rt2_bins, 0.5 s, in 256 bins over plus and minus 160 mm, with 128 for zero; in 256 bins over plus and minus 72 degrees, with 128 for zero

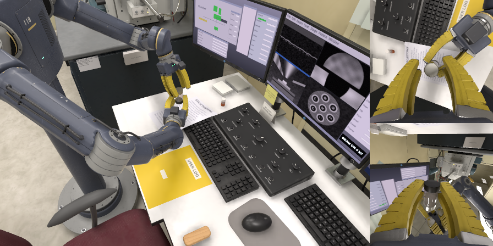R 581 4 897, 18 98 -1, -98 18 1, 33. L 587 -5 947, 32 -23 -92, -72 -69 -9, 53. Camera 565 -848 1616, 3 69 -72, 100 -5 0

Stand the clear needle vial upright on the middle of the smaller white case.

0 128 128 128 128 128 128 255 132 128 133 90 96 154 134
